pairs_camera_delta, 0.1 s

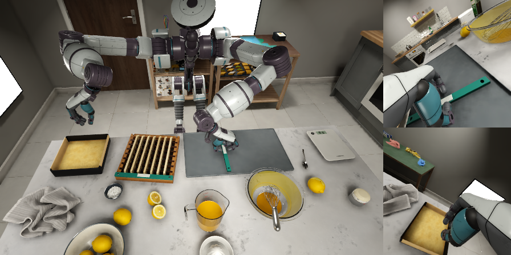R -478 -30 970, 0 72 69, -100 -1 0, 15, tips 22 40 153, 30 75 154, 6 76 155. L 179 125 1162, 3 72 70, -99 12 -9, 14, tips 24 -34 133, 26 -82 135, 9 -55 93. Base. Camera 913, 0 -72 -70

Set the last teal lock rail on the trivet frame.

R: position x=+0 y=+0 z=+0 thumb thumb_x=+0 thumb_y=+0 thumb_z=+0 index index_x=+0 index_y=+0 index_z=+0 middle middle_x=+0 middle_y=-1 middle_z=+0 | L: position x=-1 y=+7 z=+5 rotation rx=-0.2 ry=-0.3 rz=+0.3 grip=+1 thumb thumb_x=+0 thumb_y=+0 thumb_z=+0 index index_x=+0 index_y=+0 index_z=+0 middle middle_x=+0 middle_y=+0 middle_z=+0 | base forward=+0 left=+0 turn_left=+0.0
